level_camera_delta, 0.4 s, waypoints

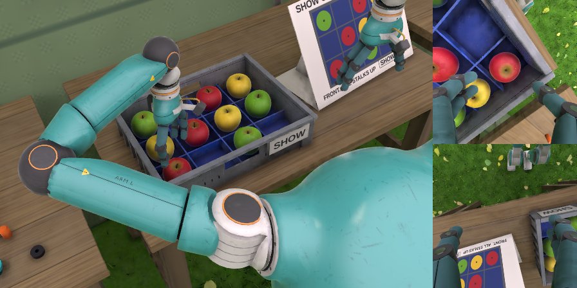R 313 622 796, 0 100 0, -94 0 -34, 126, tips 0 -75 146, 12 74 147, -12 74 147. L -143 722 689, -3 99 -10, -25 -11 -96, 84, tips 0 51 145, 12 -50 147, -12 -50 147. Base. Camera 852, -4 72 69, 100 6 0

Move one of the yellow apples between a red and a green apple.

R500500501i500500500 L461495566500488500501t500500500i500499500m500499500
